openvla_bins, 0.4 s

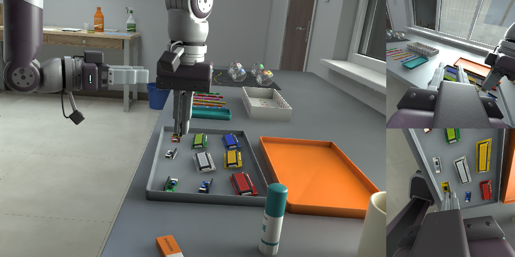R -21 -5 667, -7 94 33, 99 10 -7, 2. L -113 -114 757, 92 -5 38, 37 31 -87, 31. Camera 1105, 7 -95 -32

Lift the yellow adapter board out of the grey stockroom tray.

130 99 131 121 204 154 1 128 128 128 128 128 128 84
